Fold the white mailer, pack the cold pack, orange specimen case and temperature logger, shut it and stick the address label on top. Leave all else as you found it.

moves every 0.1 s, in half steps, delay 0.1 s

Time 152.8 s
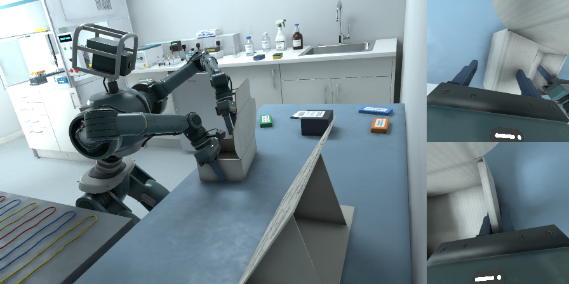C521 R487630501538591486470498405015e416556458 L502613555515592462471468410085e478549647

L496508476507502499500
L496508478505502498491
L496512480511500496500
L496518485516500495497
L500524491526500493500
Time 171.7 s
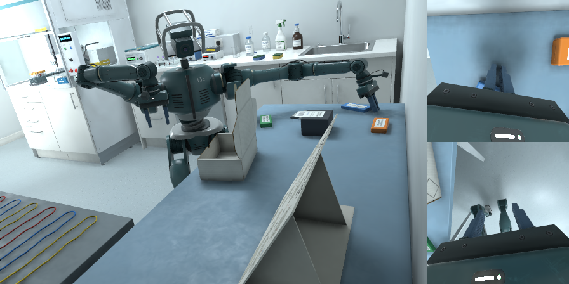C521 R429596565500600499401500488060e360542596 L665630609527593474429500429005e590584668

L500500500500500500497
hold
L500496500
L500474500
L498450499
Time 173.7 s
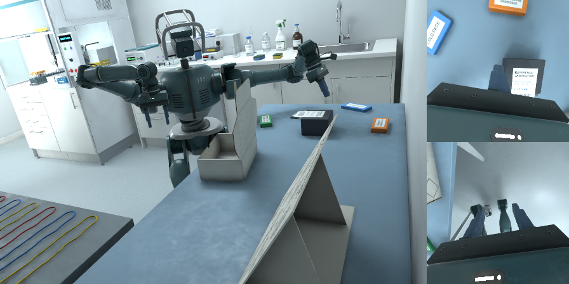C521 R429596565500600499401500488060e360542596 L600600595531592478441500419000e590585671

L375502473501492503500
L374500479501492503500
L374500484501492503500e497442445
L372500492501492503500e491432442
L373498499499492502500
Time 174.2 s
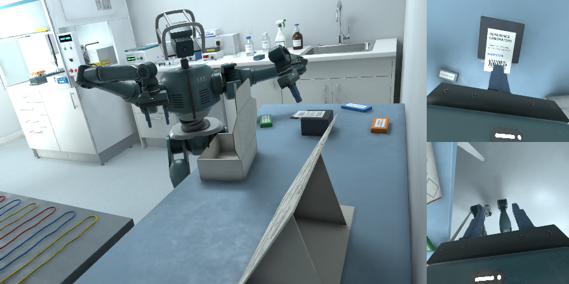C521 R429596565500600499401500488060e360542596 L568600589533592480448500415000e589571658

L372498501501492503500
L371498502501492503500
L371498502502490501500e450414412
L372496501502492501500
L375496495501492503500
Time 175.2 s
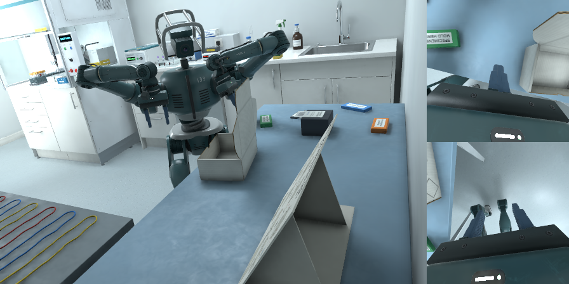C521 R429596565500600499401500488060e360542596 L507598581535592485462500408000e555539614

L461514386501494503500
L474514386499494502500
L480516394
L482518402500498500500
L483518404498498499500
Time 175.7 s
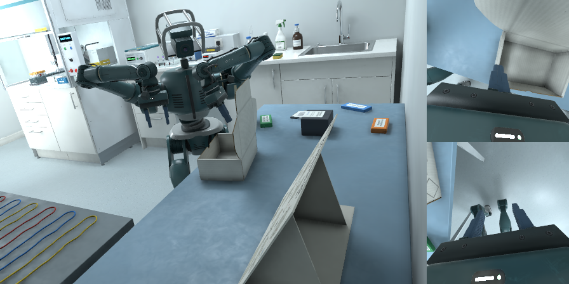C521 R429596565500600499401500488060e360542596 L497601554535593488467501406000e540544600

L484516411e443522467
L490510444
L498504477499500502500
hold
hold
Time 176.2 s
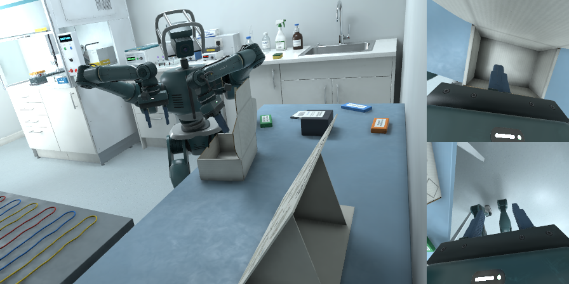C521 R429596565500600499401500488060e360542596 L495603540536593488468500405000e532547596

L515494532500502500510
L531486567500504500514
L539482582500504500500
L540484585500504500517
L543482593502506501500e572478556
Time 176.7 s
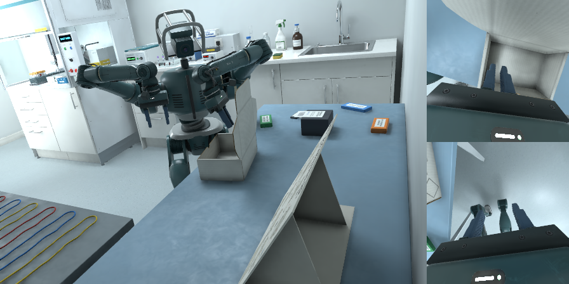C521 R429596565500600499401500488060e360542596 L500601550535593487466500406014e542544601

L551482604502508501514e578480568
L558486607502512501500
L565492602500512500518
L579500593503514499500
L593506582503516499520
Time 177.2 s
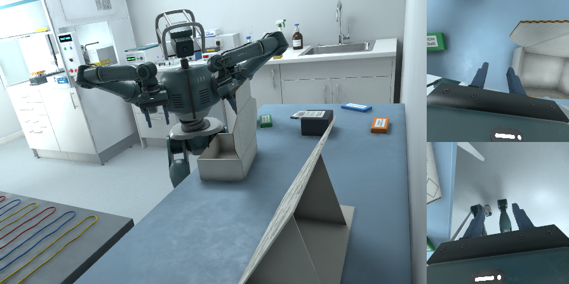C521 R429596565500600500401500488060e360542596 L516597578534593483457499410050e567543623

L603514563502518501500
L612518549502518501518
L618520537503518499500
L619518531501518498509
L622516530501518498500
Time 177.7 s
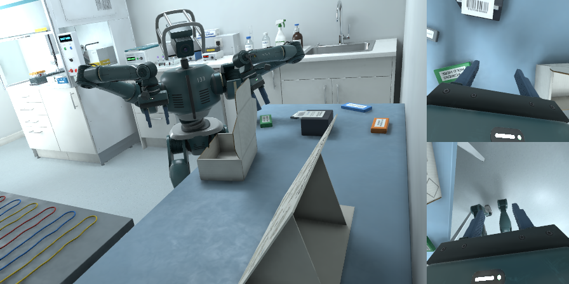C521 R429596565500600500401500488060e360542596 L540601591531593479445499417078e585559645

L621512532501516498500
L620508533501514498500
L619506535500514500500
L622504539500514500500e486590569
L621504540501514498500e482572563
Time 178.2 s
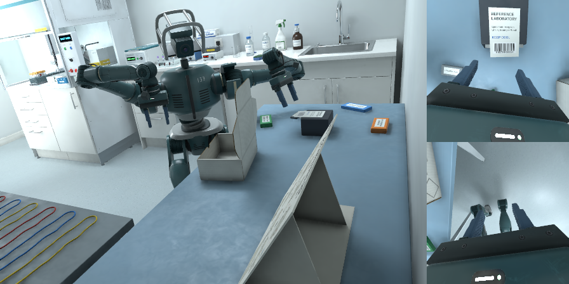C521 R429596565500600500401500488060e360542596 L574603601527593474432499426084e589590675

L619502544501514498500e479540563
L619502549501512498500e479512568
L619500549501512498500e480496566
L619502549501512498500e482484558
L619504549499512497500
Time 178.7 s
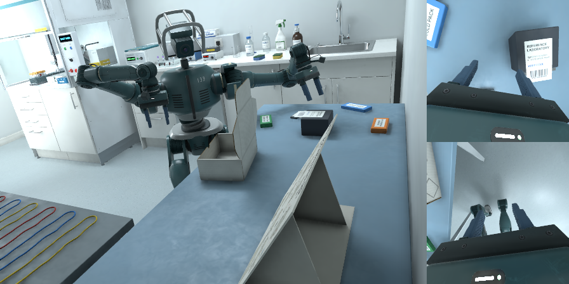C521 R429596565500600500401500488060e360542596 L604604612524593472424500435084e584594691

L619510549498510499500
L618516546498510499500
L613524543501510498500
L605530540501508498500e504496491
L598532536501508498500e509496482
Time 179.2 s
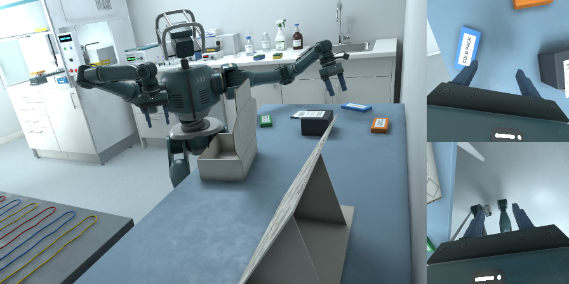C521 R429596565500600499401500488060e360542596 L633608624521593469418500443084e583593694

L589536531501506498500e510494480
L580536529501504498500
L550524516
L520510505
hold
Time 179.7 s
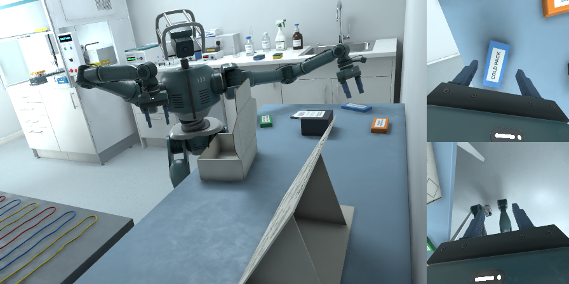C521 R429596565500600500401500488060e360542596 L651615631520593468416500446084e584592690

hold
L503526499500500500497
L505552498500500500495
L505558498500500500496
L504550497500500500495
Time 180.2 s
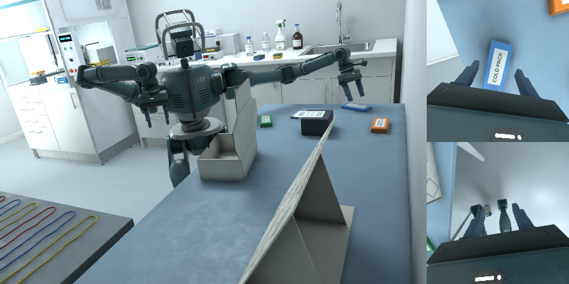C521 R429596565500600499401500488060e360542596 L652622630520593469416500446077e584593692

L501540498500500500495
L500534500
L500520500
hold
hold
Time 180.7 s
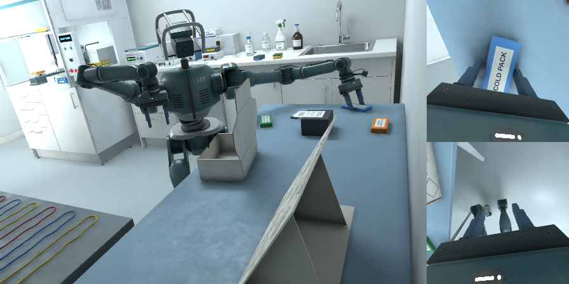C521 R429596565500600499401500488060e360542596 L652630630520593469416500446072e583594693

L499500502500500500495
hold
L500500500500500500495
hold
L500500500500500500495
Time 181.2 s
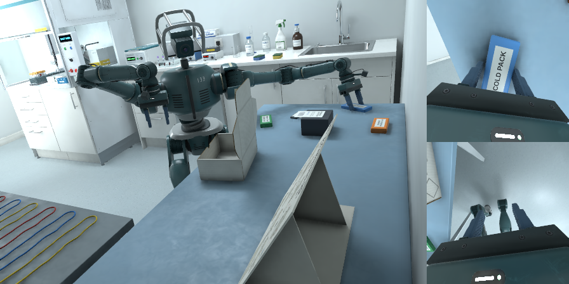C521 R429596565500600499401500488060e360542596 L652631630520593469416500446062e583594693

L500500500
L500500500500500500495
hold
L500496500
L500474500
L500448500e505496489
L501422498e506492483
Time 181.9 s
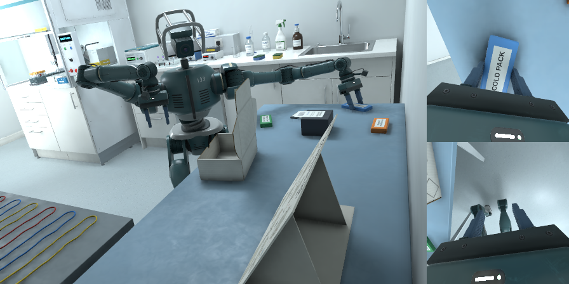C521 R429596565500600500401500488060e360542596 L652627630520593469416500446058e584593692

L501416498e509488478
L499442497
hold
hold
hold
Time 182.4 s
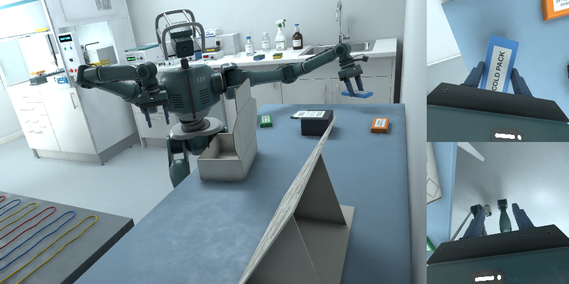C521 R429596565500600499401500488060e360542596 L652614630520593469416500446058e585591689

hold
hold
L501498503
hold
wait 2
L468484488500498500500
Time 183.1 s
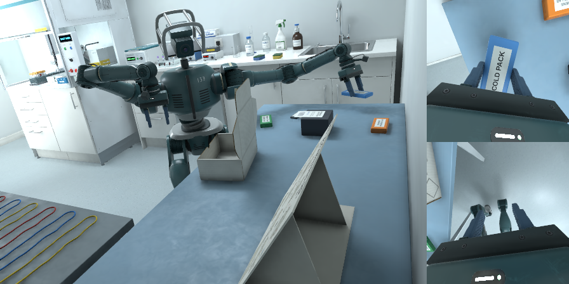C521 R429596565500600500401500488060e360542596 L652614630520593469416500446058e585591689

L436468477500494500500
L412460469500492500500
L404464468500492500500
L398470462499490502500e496508509
L393474455499490502500e500504500
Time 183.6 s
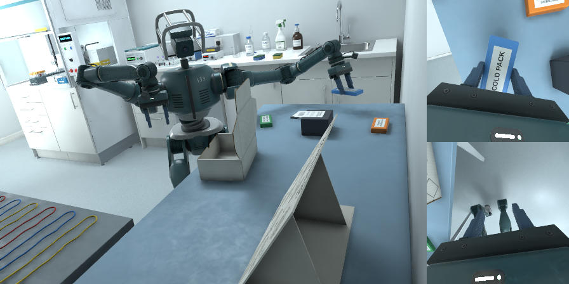C521 R429596565500600500401500488060e360542596 L636607625522593470419501442058e583593693

L391480445499488502500e505498489
L393486437500488500500e511492474
L396492435500488500500
L398494431499488502500
L396496435501486503500
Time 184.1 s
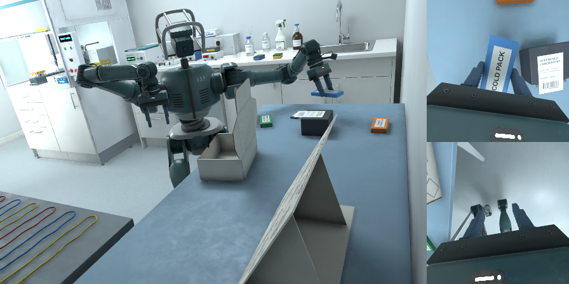C521 R429596565500600499401500488060e360541596 L606603609526593472426501433058e586590687

L393496437500486500500
L390496443500486500500
L388496451499488502500
L386496460499488502500
L384496468500488500500
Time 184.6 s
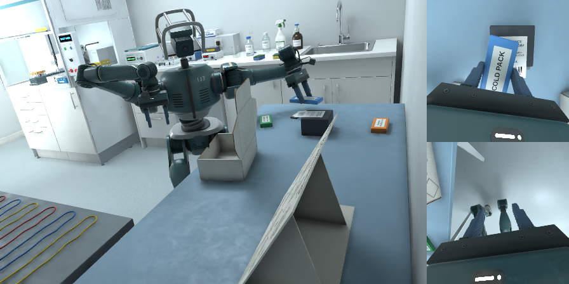C521 R429596565500600499401500488060e360541596 L578602594529593476435500424058e590581669

L379494477500486500500
L378492484500486500500
L379492491499488502500e480452398
L377492494501488503500e471442398
L378490497499486502500e455424402
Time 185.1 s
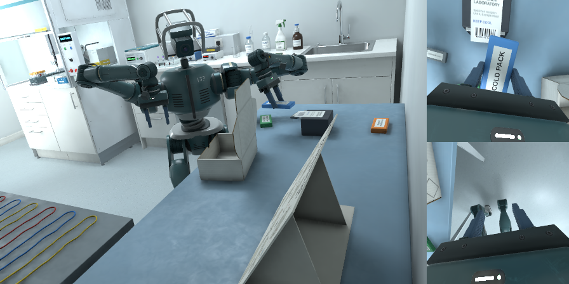C521 R429596565500600499401500488060e360542596 L550601590531593479443500418058e588572647

L378488497500486500500e439404407
L378488493500486500500e421386420
L383490484499486502500e408398425
L389492462499484502500e402428419
L401496439499484502500e403460418
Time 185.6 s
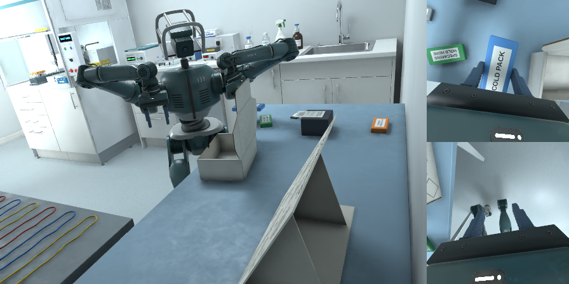C521 R429596565500600499401500488060e360542596 L519599589534592482453501412058e571548624

L423500412499486502500e412484427
L447506395499488502500e428502439
L465510386499490502500e437512446
L476512387497492501500e444518452
L482512393e447518458
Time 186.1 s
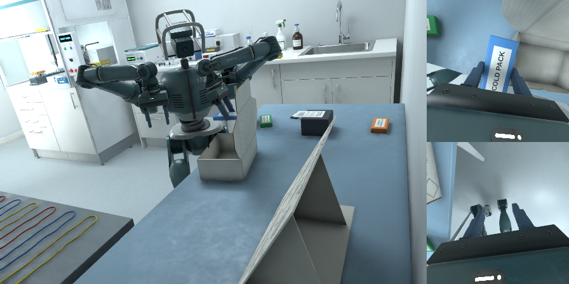C521 R429596565500600499401500488060e360542596 L499600564535593488465501406058e546545603

L485512401497496501500e449520463
L489512407498496499500e447522467
L489512414498496499500e448522469
L495508444
hold
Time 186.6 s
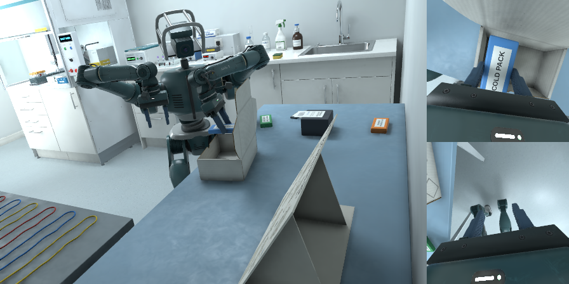C521 R429596565500600500401500488060e360542596 L495603543536593489468501405058e535550595

hold
hold
hold
L501498498
L508506497
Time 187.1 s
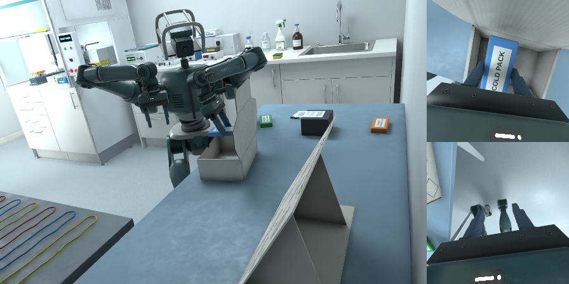C521 R429596565500600500401500488060e360542596 L495604540536593488468500405058e533550594

L521520495
L525540495
L518556496
L507568499
L504572500e504528491
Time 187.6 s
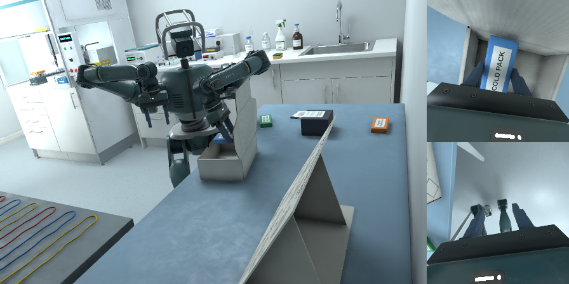C521 R429596565500600500401500488060e360542596 L499615539536593488468500405058e537556593

L502568501
L500554500
L498542499
L500534500
L500524500500500500512
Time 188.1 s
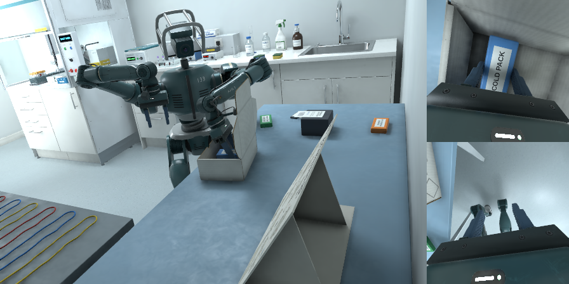C521 R429596565500600499401500488060e360542596 L499629539536593488468500405058e537562591

hold
hold
hold
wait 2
L500474500
L499446502
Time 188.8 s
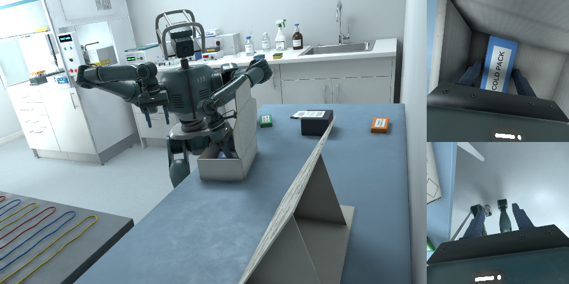C521 R429596565500600499401500488060e360542596 L499630539536593488468500405070e537562591

L495416502e496456513
L493404505e492450516
L498402517496502498500
L507416535496504496500
L522442558493504492500
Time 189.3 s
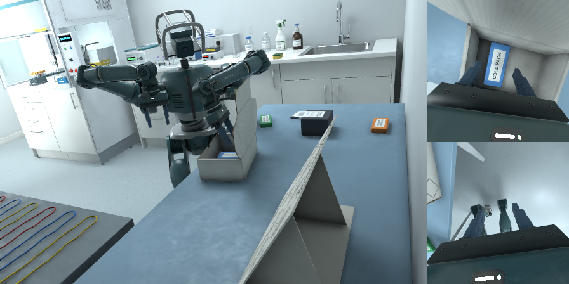C521 R429596565500600500401500488060e360542596 L499608541536592486467499406070e538550596

L533468573490506488503
L540480581488508487500
L543482584490508488503e555470550
L551482590491510487500
L563480597491514487500e565472575
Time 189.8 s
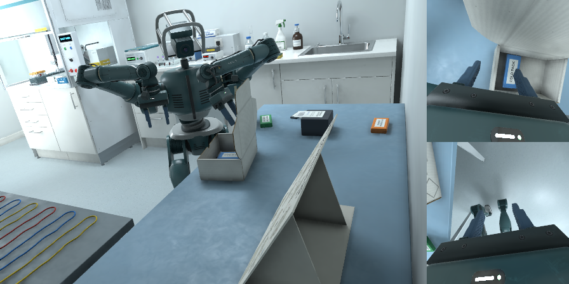C521 R429596565500600500401500488060e360542596 L508599561544586475461494408073e553543609

L578480595494516486500e577484588
L589480585496516487503e581496597
L604484565500520487500e590520606
L616486545502522487500e593550609
L623492522506522487500e588576605
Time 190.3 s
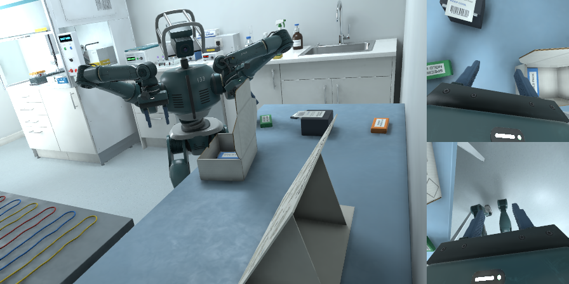C521 R429596565500600499401500488060e360542596 L531594582549579463445495416076e575545635

L626494503508520488503e574588598
L628498490510520489500e558592590
L629498484509520491500e541590579
L629502480511522492500e527582567
L627504479513522491500
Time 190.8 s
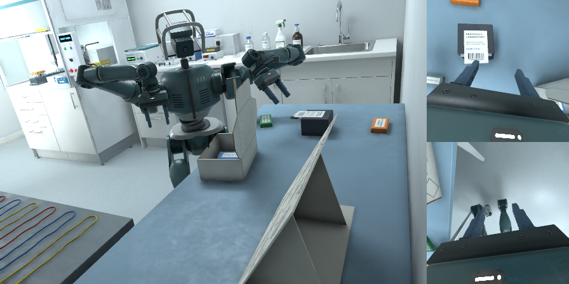C521 R429596565500600499401500488060e360542596 L563593581548578459431505428079e589568657

L630506482515522492500
L628506490517522493503
L628510504520524492500
L624512520521526493500
L617514543524528496500
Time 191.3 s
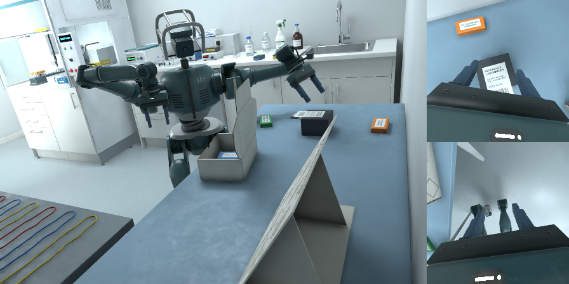C521 R429596565500600500401500488060e360542596 L592594579545581461419518444082e590579665

L607516563526528497500
L596518582526528497500
L583516593525526499500
L578516604527524500500
L570516609526524502500
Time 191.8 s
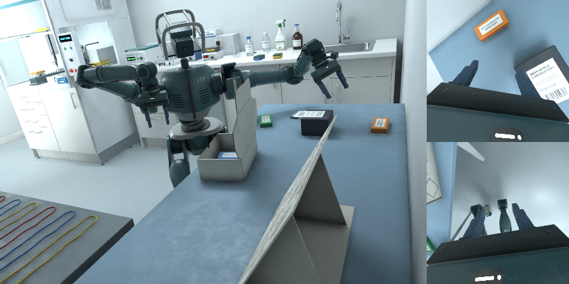C521 R429596565500600500401500488060e360542596 L618598595538587469409529470082e589591675

L568516610525524504500
L570514609525522504500
L575514605524522505500e494494526
L578514599524520505500e498476521
L577512592521518506500
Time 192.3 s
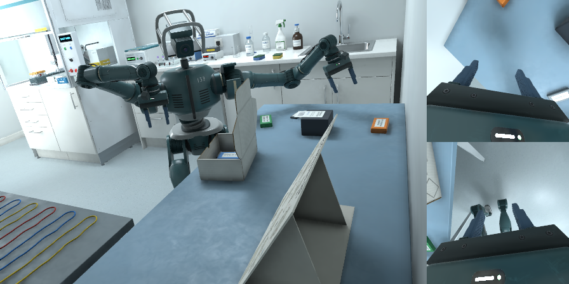C521 R429596565500600500401500488060e360542596 L637602623529594482404529496082e587596682

L573512582520516505500
L570512575519514507500
L561510566517512506500
L537504541
L515500514504502500500
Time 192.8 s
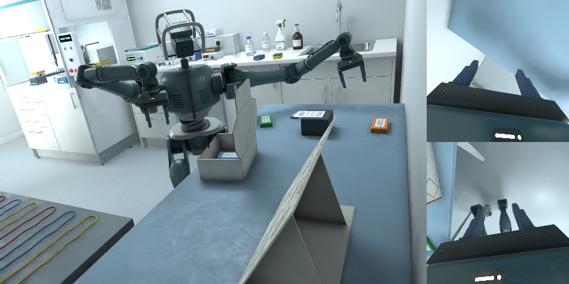C521 R429596565500600500401500488060e360542596 L655605645520598495403521515082e588589681

L504498500
hold
hold
hold
hold
hold
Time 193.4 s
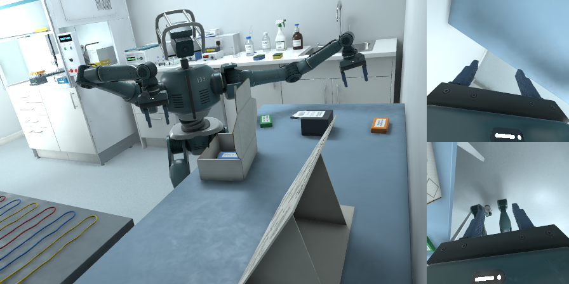C521 R429596565500600499401500488060e360542596 L657605647520598496403521516082e588588680

L501498498
hold
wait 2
B500500496
B501501484
B503502467
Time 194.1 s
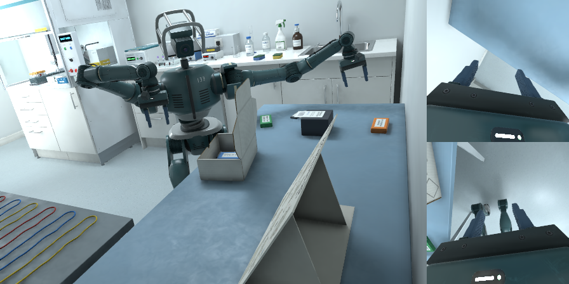C521 R429596565500600499401500489060e360542596 L657605646520598496403521516082e588588679

B504503450
B505503439
B505504432
B506504429
B505504434
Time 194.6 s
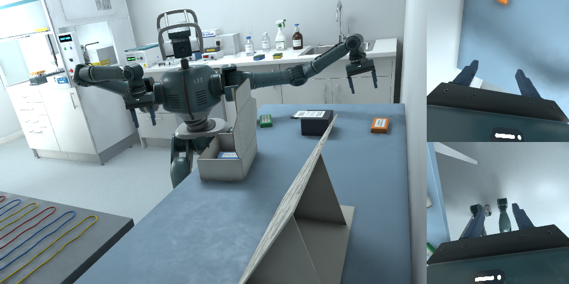C521 R412596570500600499400500506060e350542612 L652605608519598493408521533082e590588653

B505503443
B503503456
B502502472
hold
hold
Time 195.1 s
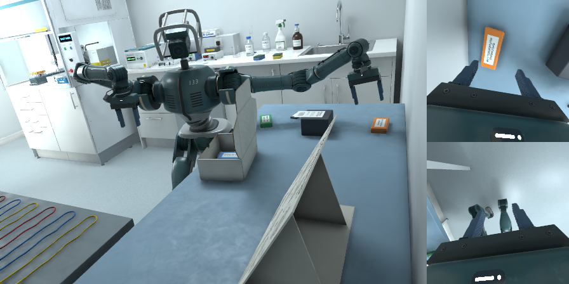C521 R396596577500600499403500525060e343542631 L639605570518598490416521550082e586588626

hold
hold
hold
L516518490502500501500
L530536479501498503497
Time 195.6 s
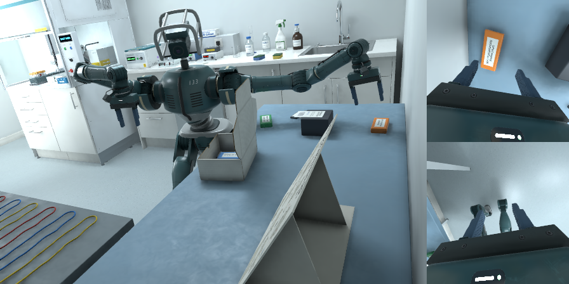C521 R397596577500600499403500525060e343542631 L639605570518598489416521550082e586588626

L539548475503498504500
L537548476
L529552483
L519556489500498500496
L509554496
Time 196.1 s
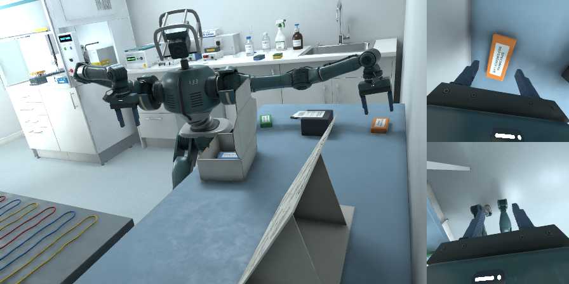C521 R397596577500600499403500525060e343542631 L648618565515598491415518549076e585583618

L504548497500500500495
L500540500
L500534500
L500520500
hold
